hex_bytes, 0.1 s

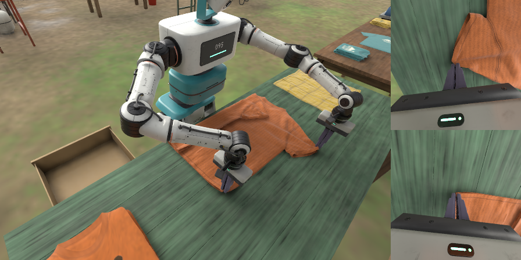R 145 702 393, -1 100 1, -67 -1 74, 4. L 619 709 632, 1 100 -1, -68 1 74, 2. Base. Camera 1544, 3 71 71, 100 -4 0

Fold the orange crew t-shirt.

8017F0859800800800F4D80A7EE82E800800800F7E800800800
